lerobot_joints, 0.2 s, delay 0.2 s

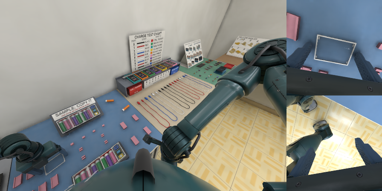R joints 105 18 -131 139 -109 56 -135, 232 -89 87, 1 1 -100, 98 -22 0, 86. L joints 87 98 -126 121 -113 57 -105, 247 435 14, 1 0 -100, 72 -70 0, 94. Torso joints 427. Base. Head 0 41. Camera 113 0 562, 75 0 -66, 0 -100 0
{"right_j1.pos": 105.4, "right_j2.pos": 17.7, "right_j3.pos": -130.5, "right_j4.pos": 139.1, "right_j5.pos": -109.1, "right_j6.pos": 55.7, "right_j7.pos": -135.3, "right_grip.pos": 79, "left_j1.pos": 86.6, "left_j2.pos": 98.4, "left_j3.pos": -125.6, "left_j4.pos": 120.9, "left_j5.pos": -112.5, "left_j6.pos": 56.9, "left_j7.pos": -104.9, "left_grip.pos": 85, "t1.pos": 426.6, "forward.pos": 0.0, "left.pos": 0.0, "turn_left.pos": 0.0, "pan.pos": 0.0, "tilt.pos": 41.3}

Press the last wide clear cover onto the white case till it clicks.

{"right_j1.pos": 105.4, "right_j2.pos": 17.7, "right_j3.pos": -130.5, "right_j4.pos": 139.1, "right_j5.pos": -109.1, "right_j6.pos": 55.7, "right_j7.pos": -135.3, "right_grip.pos": 79, "left_j1.pos": 86.6, "left_j2.pos": 98.4, "left_j3.pos": -125.6, "left_j4.pos": 120.9, "left_j5.pos": -112.5, "left_j6.pos": 56.8, "left_j7.pos": -104.8, "left_grip.pos": 68, "t1.pos": 426.6, "forward.pos": 0.1, "left.pos": 0.1, "turn_left.pos": 0.0, "pan.pos": -0.1, "tilt.pos": 41.2}
